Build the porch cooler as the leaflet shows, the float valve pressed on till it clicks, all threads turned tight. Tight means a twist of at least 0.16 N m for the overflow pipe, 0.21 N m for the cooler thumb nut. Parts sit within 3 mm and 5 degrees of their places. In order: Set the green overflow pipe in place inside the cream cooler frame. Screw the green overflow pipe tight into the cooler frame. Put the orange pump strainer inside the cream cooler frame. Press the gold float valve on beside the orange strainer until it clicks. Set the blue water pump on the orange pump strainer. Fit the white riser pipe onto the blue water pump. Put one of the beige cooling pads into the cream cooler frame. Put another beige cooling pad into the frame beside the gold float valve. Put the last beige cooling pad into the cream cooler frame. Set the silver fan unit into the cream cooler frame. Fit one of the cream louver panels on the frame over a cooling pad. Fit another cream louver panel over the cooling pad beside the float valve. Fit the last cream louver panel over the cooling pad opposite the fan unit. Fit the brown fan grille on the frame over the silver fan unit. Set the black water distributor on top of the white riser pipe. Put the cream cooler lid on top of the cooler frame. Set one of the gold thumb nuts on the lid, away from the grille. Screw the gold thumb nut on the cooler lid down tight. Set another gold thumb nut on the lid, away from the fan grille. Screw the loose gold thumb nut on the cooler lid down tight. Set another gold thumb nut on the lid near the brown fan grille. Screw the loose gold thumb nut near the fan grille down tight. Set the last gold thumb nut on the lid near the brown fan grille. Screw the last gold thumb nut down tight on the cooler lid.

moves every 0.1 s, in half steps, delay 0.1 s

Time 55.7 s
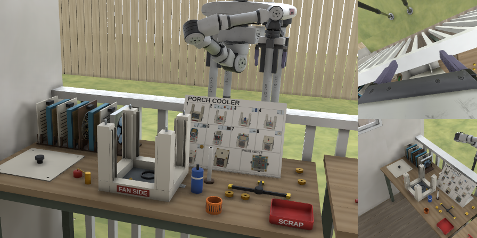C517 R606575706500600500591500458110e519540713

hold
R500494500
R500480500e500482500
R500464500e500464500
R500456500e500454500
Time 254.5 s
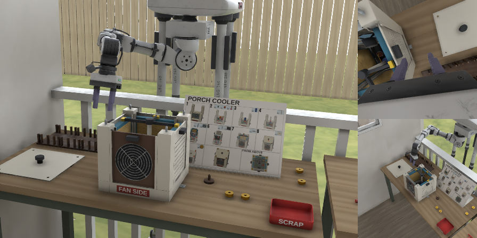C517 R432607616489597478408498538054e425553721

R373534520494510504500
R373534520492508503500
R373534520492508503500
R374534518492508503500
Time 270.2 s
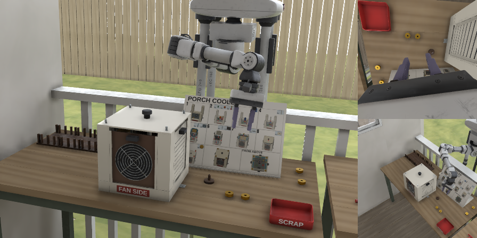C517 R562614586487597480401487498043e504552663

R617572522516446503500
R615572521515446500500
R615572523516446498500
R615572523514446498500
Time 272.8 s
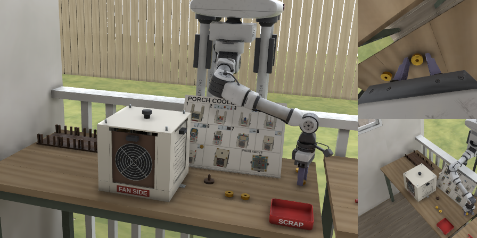C517 R622668598499600499449499414043e545585640

hold
R500502500
hold
hold
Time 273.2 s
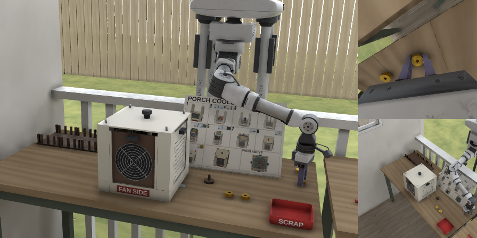C517 R622669598499600499449499414027e545585640

hold
hold
R493478501500496500500
R479456504500490500500
R444436508500478500500e440470511
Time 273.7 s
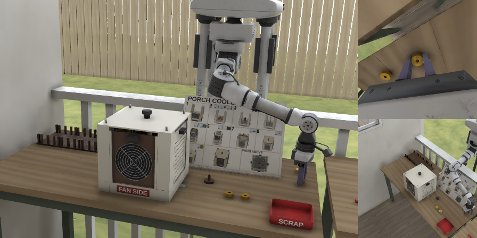C517 R621666598499600499450499413027e545585640

R414432512500466500500
R393430514500458500500
R391426515502456501500
R390426516502456501500
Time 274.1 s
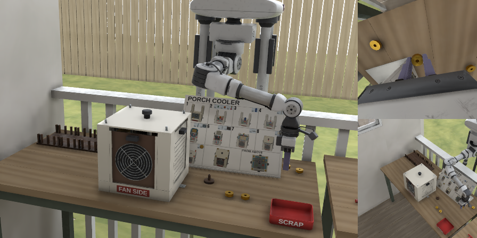C517 R604652600499600499472499404027e529577644

R388426516502456501500
R388428516502456501500
R388428516502456501500
R388428516500456500500
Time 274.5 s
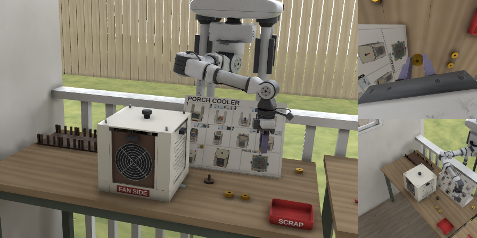C517 R581637604499600500503500400027e510568655

R388426516500456500500
R390426516500456500500
R390426516502454501500
R388428516502454501500
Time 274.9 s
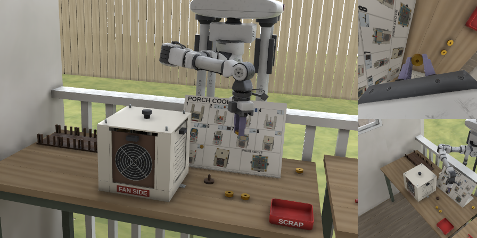C517 R558622607500600499534499406027e495561670

R388428516500456500500
R390428516500456500500
R391428515499456502500
R391428515501456503500
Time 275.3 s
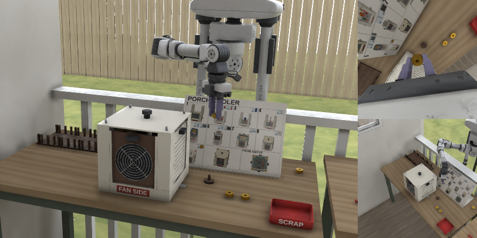C517 R535607610501600500562499421027e486556684

R392430515501456503500
R407440513500462500500
R423454511500468500500
R447482507500478500500
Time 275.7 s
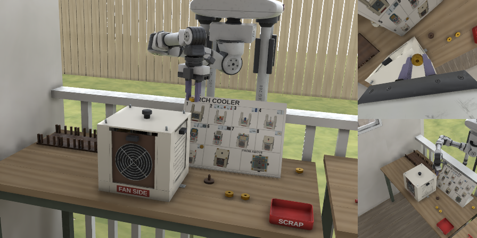C517 R515594613501600500581499442027e481553695

R468506503499488502500
R487518501
R497516501500498500500
R502512501
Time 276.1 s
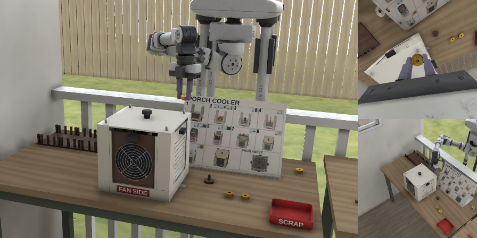C517 R509594614500600500586499448027e480554698

R500510500
hold
hold
hold
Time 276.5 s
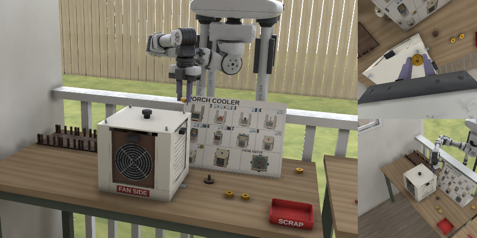C517 R509596614501600500586499449027e479555698

R502516501
R502532501502500501500
R500538500
R500530500
R500524500
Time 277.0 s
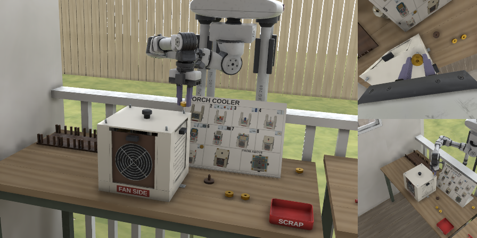C517 R509601614500600501586500449027e479557698

R500518500
R500516500
R500516500
R500510500
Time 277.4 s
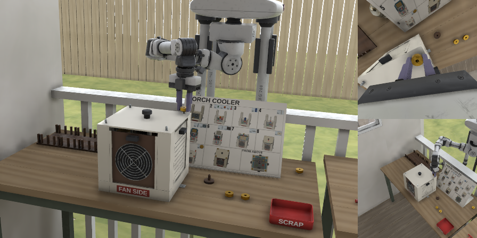C517 R509606614500600501586500449027e478559698

hold
hold
R500504500500546500500
R500504500500590500500
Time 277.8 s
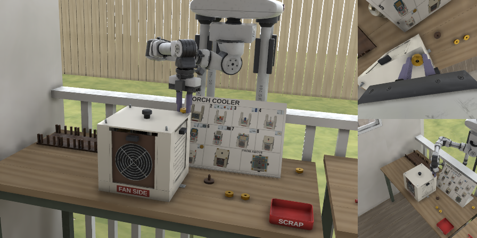C517 R509606614500600500586500449027e478560698

R500504500500614500500
R500504500500616500500
R500504500500618500500
R500504500501618498500
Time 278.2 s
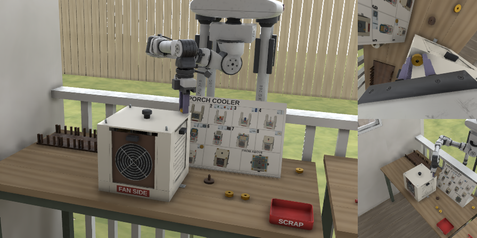C517 R509606614500600500533500406027e479557699

R500504500501618498500
R500504500500616500500
R502504501500616500500
R502504501501618498500
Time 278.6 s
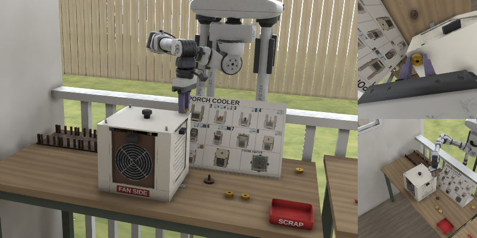C517 R509606614500600500445500416027e480552700

R500504500503618499500
R500504500503618499500
R500504500501618498500e504480500
R500504500500618500500e503488499
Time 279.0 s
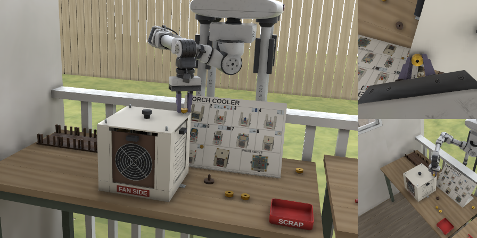C517 R509606614500600500401500483027e481547700

R500504500500616500500e498504499
R500504500501616498500
R500504500501618498500e503494499
R500502500500618500500e498506499
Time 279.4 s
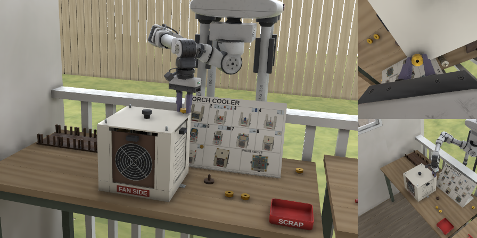C517 R509606614500600500414500551027e481545700

R500502500500618500500
R500502500501618498500e498506499
R500502500501618498500e499504497
R500502500501616498500
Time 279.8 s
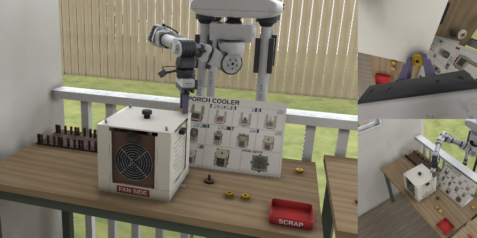C517 R509606614500600500489500599027e482545700

R500502500500616500500e506482501
R500502500502612501500
R500502500503590499500
R502502501501562498510
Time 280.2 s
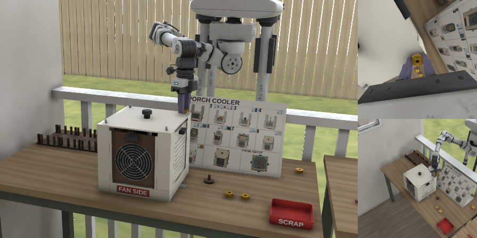C517 R509606614500600500563500577027e483542701

R502502501501536498508
R502502501500510500500
R500502500500462500500
R500500500500416500500
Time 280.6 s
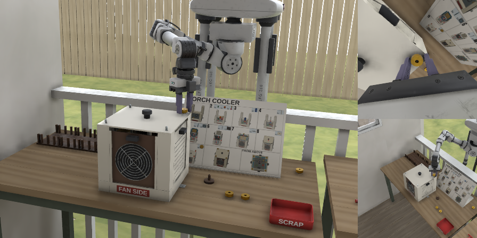C517 R509607614500600500577500564035e484540701

R500500500500390500500
R500500500500386500500
R500498500500386500500
R500500500500386500500
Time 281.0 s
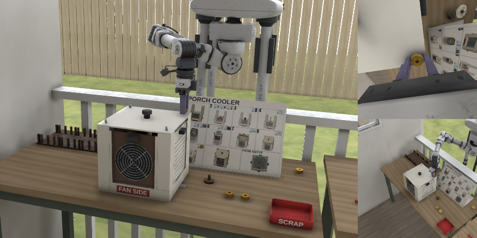C517 R509607614500600500522500598035e482545700

R498500499500386500500
R500500500500386500500
R500500500498386499500
R500500500498386499500e493530497
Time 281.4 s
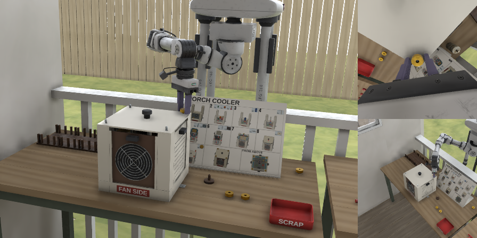C517 R509607614500600501445499584035e480550700

R498500499499386502500
R500500500499386502500
R500500500500386500500
R500500500500386500500
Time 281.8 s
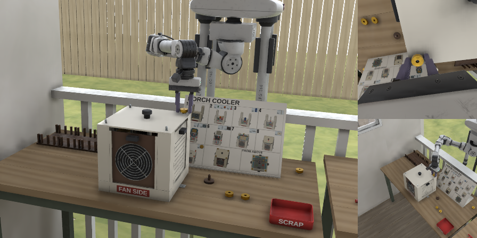C517 R509607614500600501400500509035e479555699

R500500500500386500500
R500500500500386500500
R500500500500386500500
R500500500498386499500
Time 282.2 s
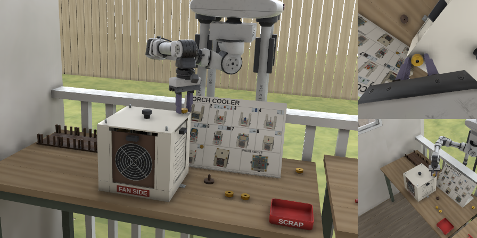C517 R509607614500600501425501434035e478559698

R500500500500386500500
R500500500500388500500
R501500498500386500500
R500500500500386500500
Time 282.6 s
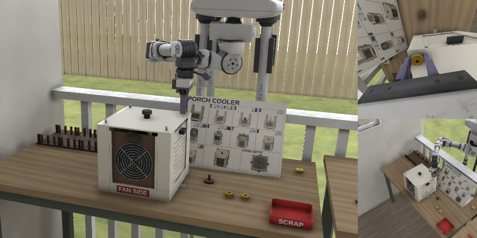C517 R509607614500600501494501400035e478562698

R500500500500386500500e500492504
R500500500500390500500
R500500500500412500500
R500500500498438499488
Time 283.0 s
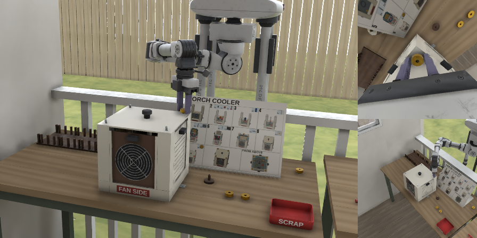C517 R509607614500600501560501420035e478562698

R500500500500464500500
R500500500500482500500
hold
hold
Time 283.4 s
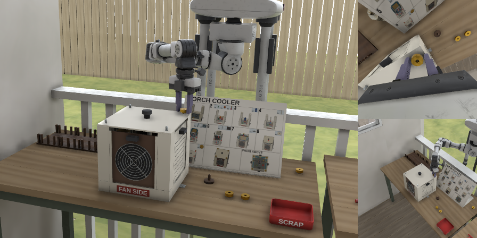C517 R509607614501600501582500442035e478563698

hold
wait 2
R500500500500544500500
R500500500500590500500
R500500500500612500500
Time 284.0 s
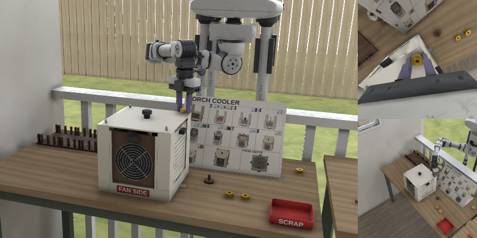C517 R509607614501600501581500441029e478563698

R500500500500614500500
R500500500500614500500
R500500500500614500500
R500500500500614500500
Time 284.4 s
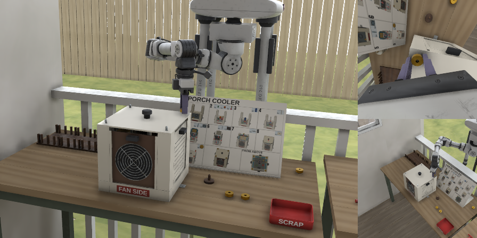C517 R509607614500600500506500400029e478559699

R502500501501614498500
R502502501501614498500
R500502500501614498500
R500502500503614499500
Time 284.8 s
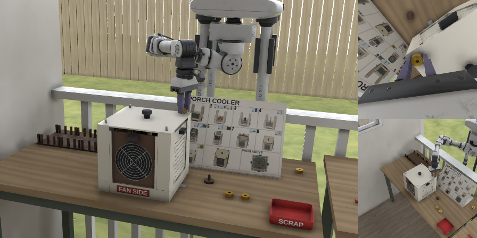C517 R509607614500600500440500420029e479555700

R500502500503614499500
R501502498502614501500
R501502498500614500500
R501502498500614500500
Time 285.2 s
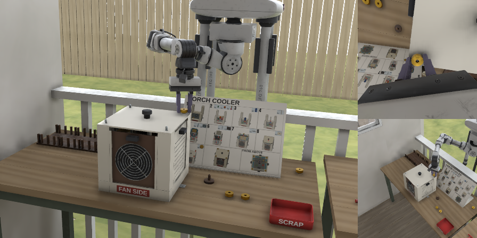C517 R509607614500600501400500497029e480550700

R500502500500614500500
R500502500500614500500e505480502
R500502500500614500500e498502499
R500502500500614500500
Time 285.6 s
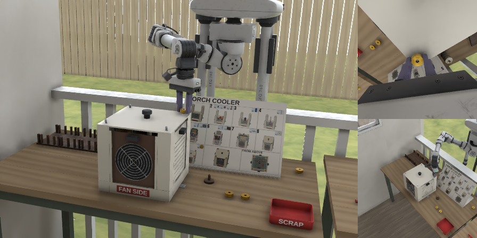C517 R509607614500600500428500570029e482545700

R500502500501614498500e499506497
R500502500501614498500e498508499
R500502500501614498500
R500502500502614501500
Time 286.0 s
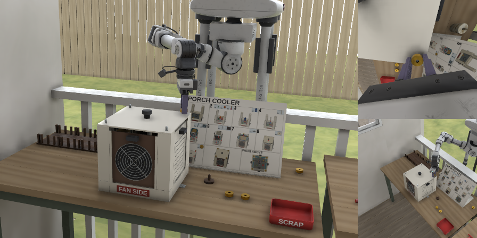C517 R509607614500600500490500600029e481546700

R500502500502610501500e509476500
R500502500502590501500
R500502500501564498510
R502502501501536498507
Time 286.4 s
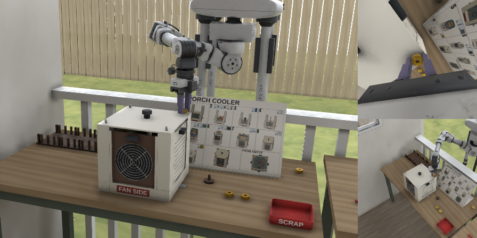C517 R509607613500600500563500578029e483541700

R502502501500510500500
R500502500502460501500
R500500500500416500500
R500498500500390500500
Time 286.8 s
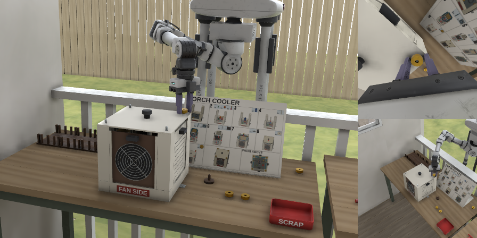C517 R509607614500600500572500569036e483541700

R499500502500386500500
R500500500500386500500
R500500500500386500500
R501500498498386499500
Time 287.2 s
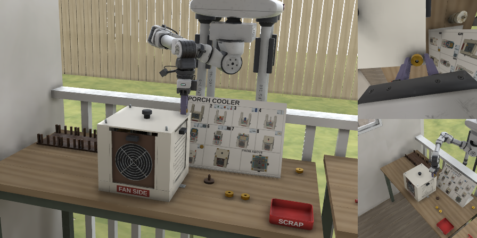C517 R509607614500600501512499599036e481546700

R500500500498386499500
R498500499500386500500
R500500500499386502500e494530493
R500500500499386502500
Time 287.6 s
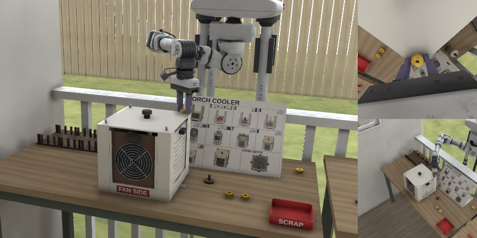C517 R509607614501600501430500571036e480552700

R500500500500386500500
R498500499500386500500
R500500500498386499500
R500500500498386499500
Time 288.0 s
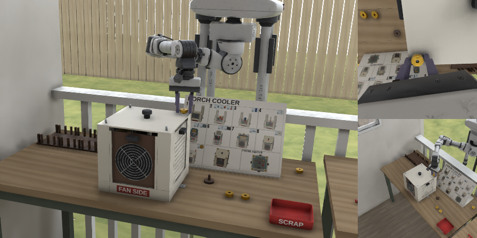C517 R509607614500600501400500499036e479557699

R500500500500386500500
R500500500500386500500
R500500500500386500500
R500500500499388502500
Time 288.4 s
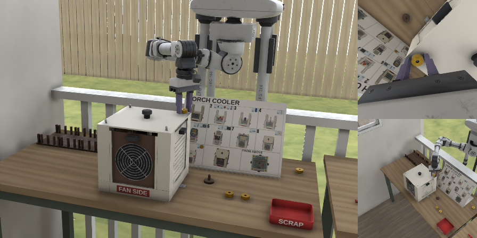C517 R509607614501600500432501427036e478560698

R500500500499386502500
R500500500500386500500
R500500500500386500500
R500500500500386500500e500500500
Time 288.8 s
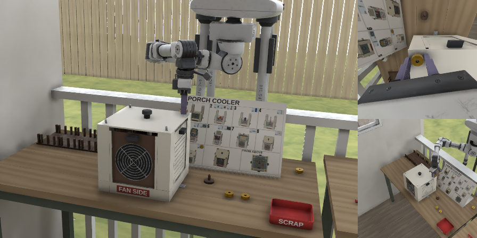C517 R509607614500600500505500400036e478563698

R500500500500390500500e501486503
R500500500500412500500
R500500500500438500487
R501500498500464500500
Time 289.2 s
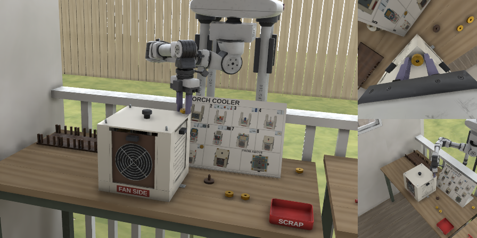C517 R509607614500600501566500425036e478562698

R500500500500482500500
hold
hold
hold
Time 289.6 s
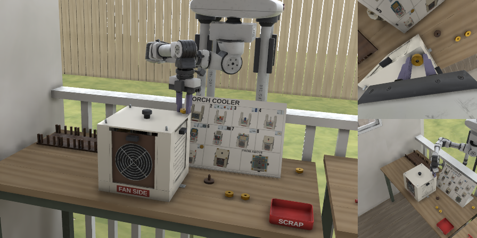C517 R509607614500600500582500443029e478563698

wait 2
R500500500500544500500
R500500500500590500500
R500500500500612500500
R500500500500614500500
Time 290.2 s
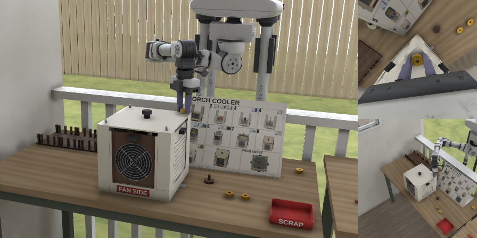C517 R509607614500600500569500428029e478561698

R502500501500614500500
R502500501500614500500
R502500501501614498500
R500500500501614498500
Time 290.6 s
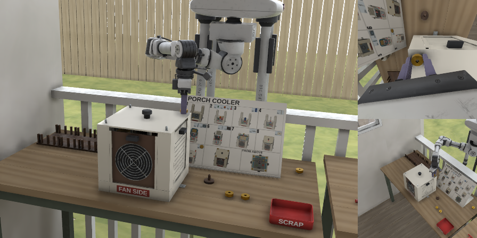C517 R509607614500600500486500401029e478558699

R500500500501614498500
R500502500500614500500
R503502499503614499500
R503502499503614499500
